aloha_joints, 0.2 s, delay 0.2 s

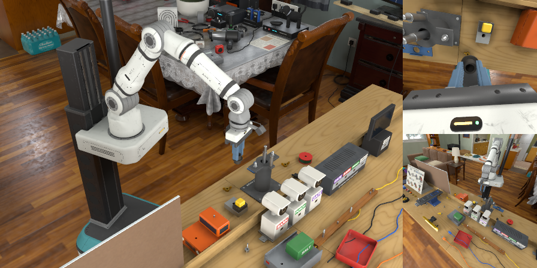R joints 10 30 89 0 61 -2, 628 -95 214, -1 1 -100, -14 -99 -1, 23. Torso joints 490. Base. Camera 1039 -1200 1127, -37 73 -57, 90 44 -1
[0.168, 0.532, 1.552, 0.007, 1.064, -0.028, 0.21, 0.490, 0.000, 0.000, 0.000]

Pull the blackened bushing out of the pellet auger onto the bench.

[0.293, 0.554, 1.741, -0.001, 0.856, 0.062, 0.00, 0.490, 0.000, 0.000, 0.000]
